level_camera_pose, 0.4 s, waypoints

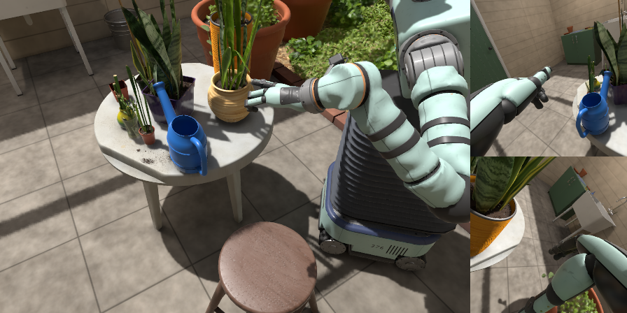R 168 405 1372, 0 100 0, -97 0 25, 81, tips 13 -10 103, 18 89 104, 3 90 105. L 70 441 570, -19 84 51, 98 19 5, 0, tips 54 -81 67, 20 -68 89, 4 -71 93. Camera 1366, -1 72 69, 100 1 0
R542601593500600500403500525081t500500500i500500500m500500500 L517610393481584551598519505000t500500500i500500500m500500500

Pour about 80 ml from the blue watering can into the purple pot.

L506625396464556574593522529000i500499500
